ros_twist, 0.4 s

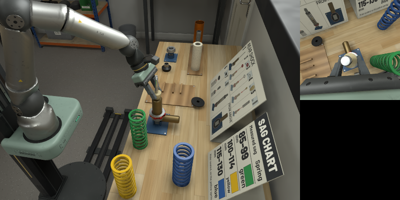R 528 149 187, 46 -12 -88, -27 -96 -1, 36. Camera 667 -542 800, -17 72 -68, 98 19 -4

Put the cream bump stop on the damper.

twist: {linear: {x: 0.000, y: 0.000, z: -0.001}, angular: {x: -0.01, y: 0.01, z: 0.00}}
gripper: {position: 0.058}
